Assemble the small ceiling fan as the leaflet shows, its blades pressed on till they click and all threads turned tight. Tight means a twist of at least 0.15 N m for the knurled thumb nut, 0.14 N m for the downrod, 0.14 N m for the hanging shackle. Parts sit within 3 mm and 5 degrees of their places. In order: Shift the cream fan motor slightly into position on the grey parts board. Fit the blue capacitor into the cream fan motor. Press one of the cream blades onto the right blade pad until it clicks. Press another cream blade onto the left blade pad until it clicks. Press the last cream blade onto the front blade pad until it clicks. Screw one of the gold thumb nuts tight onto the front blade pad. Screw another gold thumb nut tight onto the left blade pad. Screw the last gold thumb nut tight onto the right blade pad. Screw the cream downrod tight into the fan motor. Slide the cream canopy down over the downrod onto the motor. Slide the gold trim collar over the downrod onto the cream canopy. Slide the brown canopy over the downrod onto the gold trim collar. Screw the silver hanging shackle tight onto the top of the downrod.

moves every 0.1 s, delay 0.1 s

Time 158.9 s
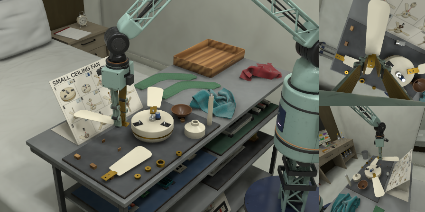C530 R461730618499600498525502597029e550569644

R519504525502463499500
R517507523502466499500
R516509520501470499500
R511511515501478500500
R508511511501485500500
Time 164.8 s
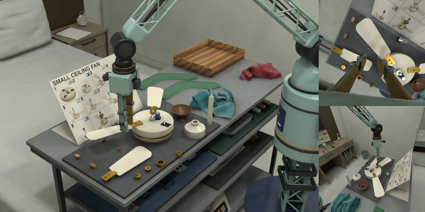C530 R465734609500600501543499590045e550573635

R490504468499537501500
R490506468499537501500
R490507469499537501500
R490508469499537501500
R490509469499537501500
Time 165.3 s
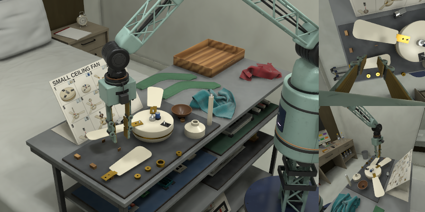C530 R460736592500600501592499540045e547581625

R490511469499537501500
R491512470499536501500
R491513470499536501500
R491514472499535501500
R492515474499533501500
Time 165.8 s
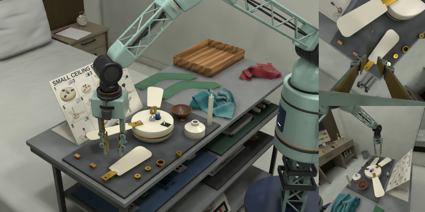C530 R455742575501600501596499471045e543593615

R493516479499527501500
R495515485499519501500
R498511491499511501500
R499507496499505501500
R500504499
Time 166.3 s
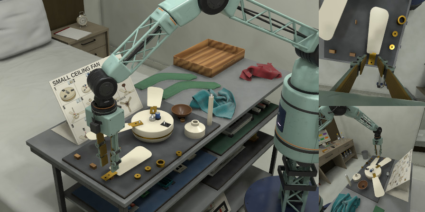C530 R453750566501600501578500437045e540601610

hold
R500501500
hold
hold
hold
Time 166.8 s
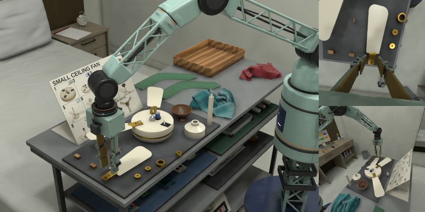C530 R452751566500600500577500437045e540601610

R501505500
R501511500
R501514500
R500512500
R500508500
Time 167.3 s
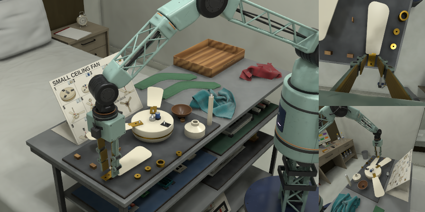C530 R453756566501600500577500437045e539604610

R500506500
R500503500
hold
hold
R500500500500500501471
hold
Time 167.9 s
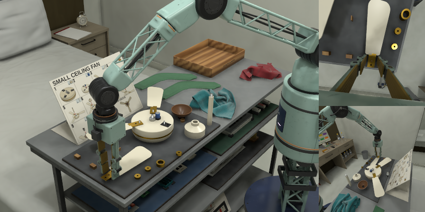C530 R453757566500600500577500437045e539604609

R500500500
hold
hold
hold
hold
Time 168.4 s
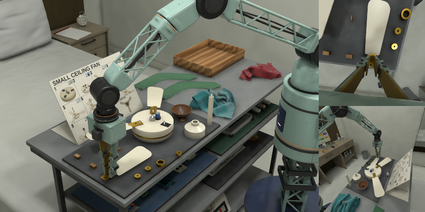C530 R453757566500600500577500437016e539604609

hold
R500500500
hold
hold
hold
R500500500500500500528
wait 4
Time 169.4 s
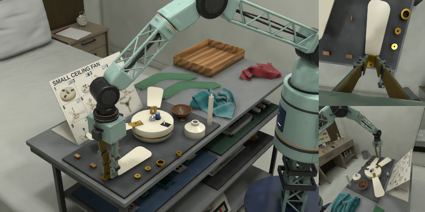C530 R453757566500600500577500437043e539604609

hold
R500498500
R500492500
R500487500
R500485500
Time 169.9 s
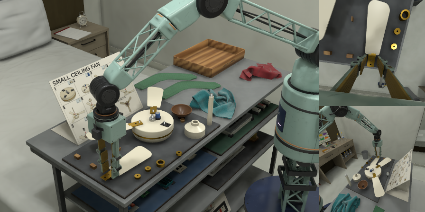C530 R453754566499600500577500437044e540602610

R499488500
R500493500
R500498500
hold
hold
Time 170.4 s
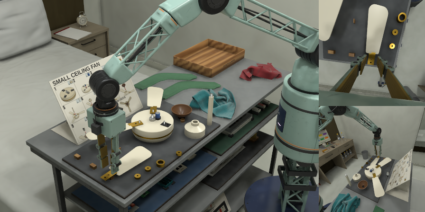C530 R453751566499600500577500437044e541600610

hold
R500506501500501500500
R499511501
R499514500
R500512500
R500509500
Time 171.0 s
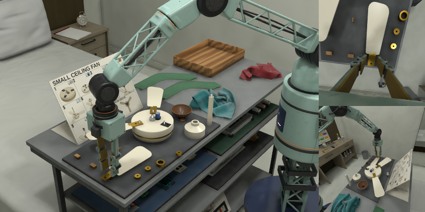C530 R453755566500600500577500436044e539603610

R500506500
hold
R500501500
hold
hold
R500500500500501500472
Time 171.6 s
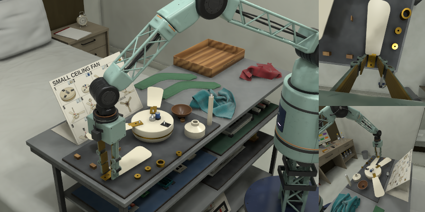C530 R453758566500600500577500436044e539604609

hold
hold
hold
hold
hold
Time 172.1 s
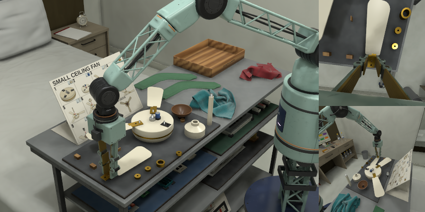C530 R453758566500600500576500435029e539604609

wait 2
R500494500
R500486500
R501474501500499499500
R501466501500497499500
R503462503501492499500
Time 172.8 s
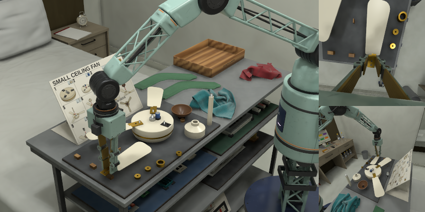C530 R453748566499600499578500437029e541598611

R505463505501485499500
R508469508501477499500
R510475512501470499500
R512479513500466499500
R513481514501464498500
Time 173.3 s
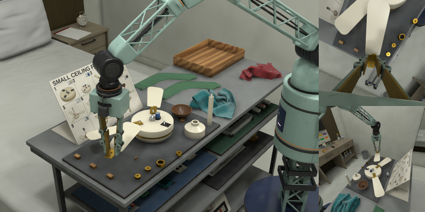C530 R457732572498600499598501480029e548584616

R513481514501463498500
R513482515501462498500
R513482515501462499500
R513483515501462499500
R514486515502463499500
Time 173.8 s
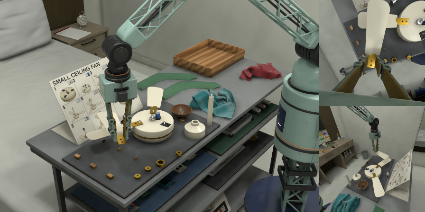C530 R464722580499600499586502551029e555572622

R515490516502463499500
R516496517502462498500
R516500518501462499500
R517504518501463499500
R518505519501463499500
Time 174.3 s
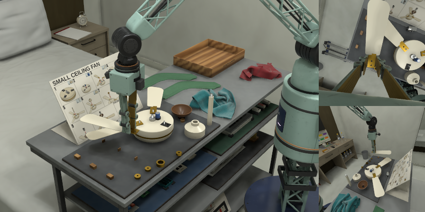C530 R473720589499600499530501595029e560565628

R517504519501462499500
R517505519501462499500
R518505519501462499500
R518505519501463500500
R517505519501463500500
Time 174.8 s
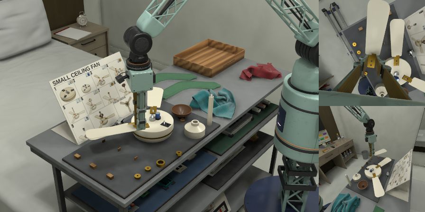C530 R482723600500600499458501591029e564559633

R517506519501462500500
R518505519501462499500
R518504519501463499500
R517505519501463500500
R517506519501462500500
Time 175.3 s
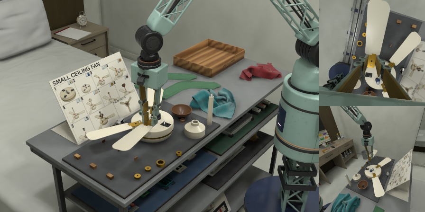C530 R492727610500600500408500540029e567555638

R518505519501462500500
R518505519500463499500
R517505519500463499500
R517506519500462499500
R518505519501462500500
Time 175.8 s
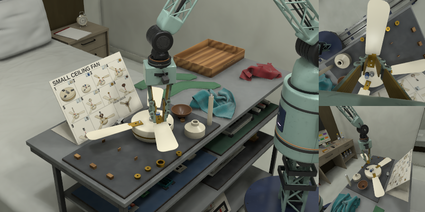C530 R501730621500600500405500468029e569551643

R517505519501463500500
R516507517500466500500
R514510515500470499500
R511511512500478499500
R507510508501485499500
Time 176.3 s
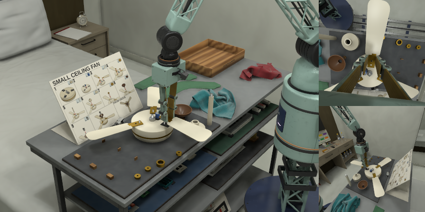C530 R510735631499600500442500418029e570550647

R503509504501492499500
R501507500
R500504500
hold
hold
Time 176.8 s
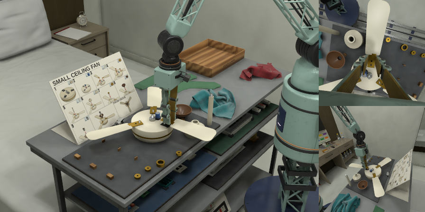C530 R510738631500600501446501416029e568552647

R500500500499500500500
hold
hold
hold
R501501500
R501502499
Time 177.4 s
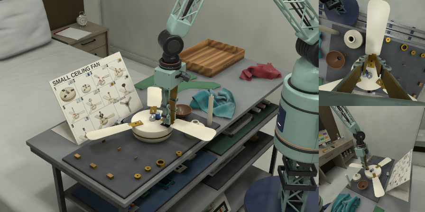C530 R510738631500600500446500416029e568552647

R500504499
R500505500
R500505500
R500505500
R500505500
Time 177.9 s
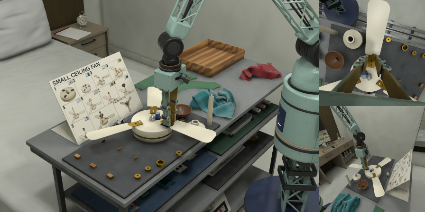C530 R510740631500600500446500416029e566553646

R500506500
R500505500
R500504500
hold
R500501500
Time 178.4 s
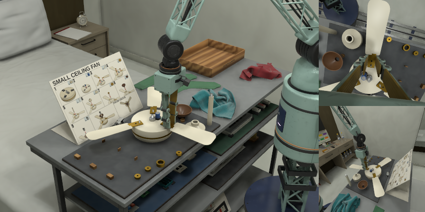C530 R510743631500600500446500416029e564555646

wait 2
R500502499
R500504500
R500505500
R501507500
R501509500
R501509500
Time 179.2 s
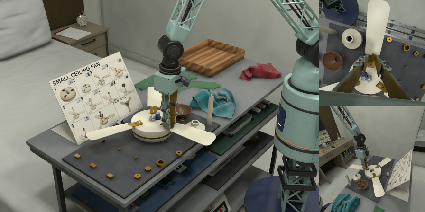C530 R510743631500600500446500416030e564555646

R500509499
hold
hold
R501504499
R501501499500500500512
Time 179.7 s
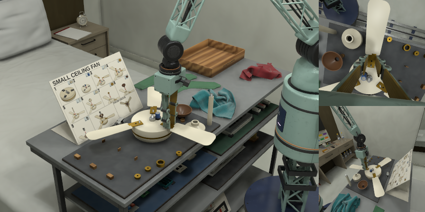C530 R510743631500600501446500416029e564555646

R501500499
hold
hold
R500500500
hold
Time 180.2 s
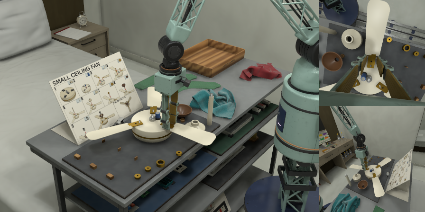C530 R510743631500600501446500416042e564555646

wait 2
R500497500
R500494500
R500490500
R500487498500502500496
R502483493500509500500
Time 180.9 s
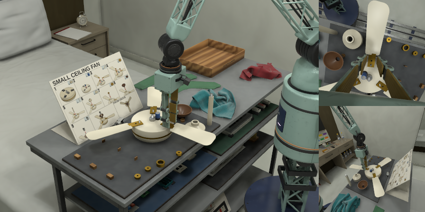C530 R510740631500600500446500416042e567552646

R504481487500516500500
R506481480500524500500
R508482475500530500500
R509483471499533499500
R508485471499534499500
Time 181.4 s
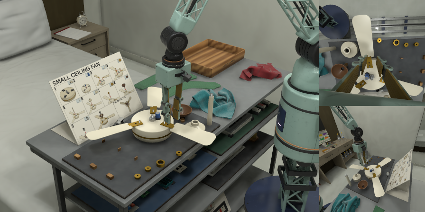C530 R514730621499600501416500445038e577546642

R507492473499535499500
R507499474499535500500
R507509478499535500500
R506520480499536499500
R505531484499532499500
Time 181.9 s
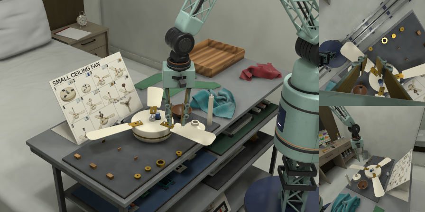C530 R518729607499600501400499510038e578548633

R504538487499525500500
R503539492499516501500
R501537496499508500500
R500528499499503500500
R500519500
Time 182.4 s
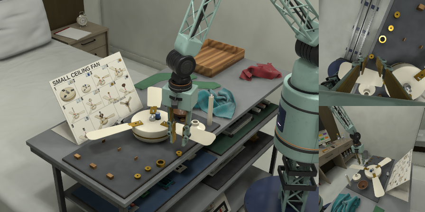C530 R519749602501600501410500543038e566560625

R500510500
R500504500
R500501500
hold
hold
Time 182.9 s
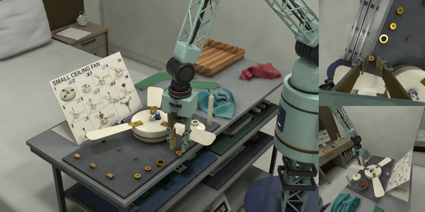C530 R519753602500600500410500543038e565562624

hold
R501506501
R502512502
R502514501
R501513501
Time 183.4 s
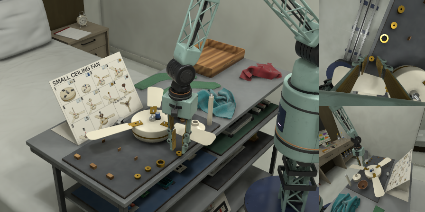C530 R520756603500600500410500543038e562564623

R500510500
R500507500
hold
hold
hold
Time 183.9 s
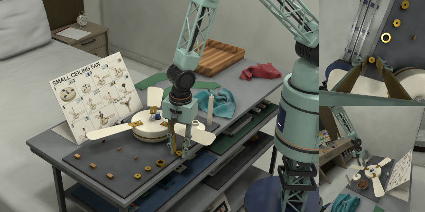C530 R520760603500600500410500543038e561567622

R500500500499500500472
hold
hold
hold
hold
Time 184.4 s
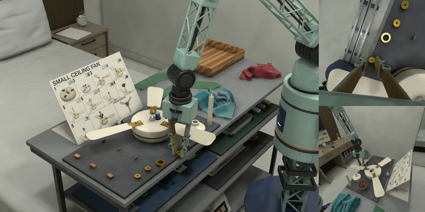C530 R520760603500600499410500543024e560567623

hold
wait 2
R500496500
R500491500
R500484501
R500478501501498500500
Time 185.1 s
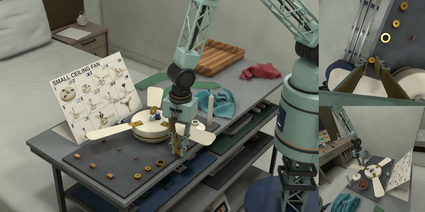C530 R520758603500600499410500543024e563564624

R499473502501493500500
R498471504500488500500
R497472507500480499500
R496473509500473499500
R495475511501468499500
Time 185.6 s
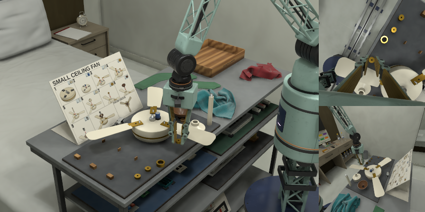C530 R519743605500600499402500520024e571554630

R494476513501466500500
R493481514501465500500
R492485517501464500500
R491491520500464500500
R490495522500465500500
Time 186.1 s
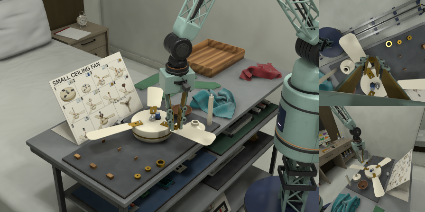C530 R515732613500600500411500454024e575548638

R488498524501465500500
R488500525501465500500
R489502525501465500500
R489502525501465500500
R490503523501468501500
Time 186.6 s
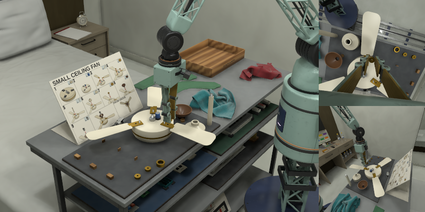C530 R509732626501600499459500409024e571549647

R491506520501472501500
R493509514501479501500
R495510510501487500500
R498508505501493500500
R500506501
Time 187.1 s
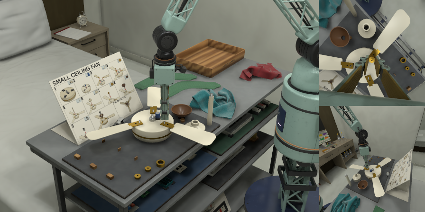C530 R505736635501600500499500400024e566552650

hold
R500501500
hold
hold
R500501500
R499502500
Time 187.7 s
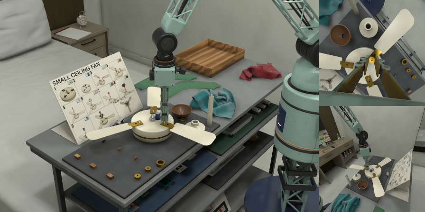C530 R505737635501600501500501400024e566553650

R499503500
R500504500
R500504500
R500505500
R500505500
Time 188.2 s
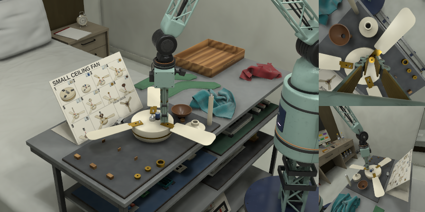C530 R504739635501600501500501400024e564554649

R500505500
R500504500
hold
R500500500
hold
hold
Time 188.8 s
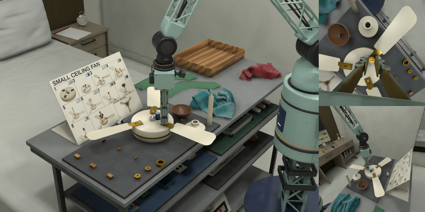C530 R505740635501600501500501400023e563555649

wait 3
R500500500500517501500
R500500500500534501500
R500500500500540500500
R500500500499540499500
R500500500500540500500
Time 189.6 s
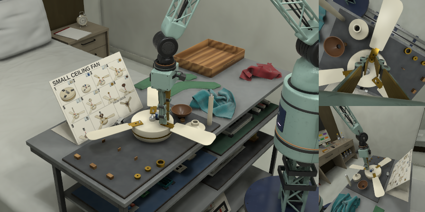C530 R505740635501600500453501412023e563555649

R500500500501540501500
R500500500501539501500
R500500500499539500500
R500500500498540500500
R500500500500540500500
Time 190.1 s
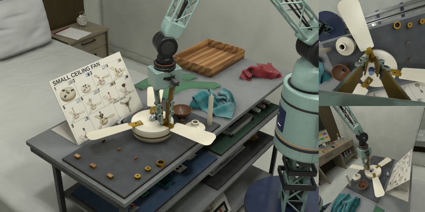C530 R505740635500600500405500469023e563555650

R499500500501540500500
R500500499501539500500
R499500499499539500500
R499500499500540500500
R499500500500540501500
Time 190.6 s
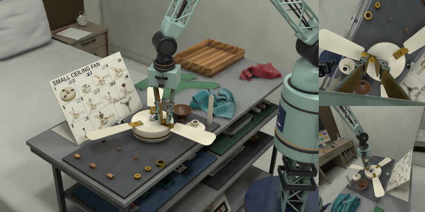C530 R505740635501600500410501544023e563555649

R499500500500540501500
R499500500500540501500
R499500500500540500500
R499500500500540500500
R499500500500540500500
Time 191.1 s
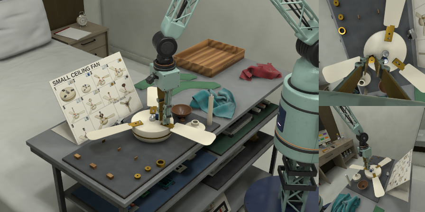C530 R505741635501600500467500594023e563555649

R499500500500540500500
R499500500500540501500
R499500500501539501500
R499500500500539500500
R499500500500540500500
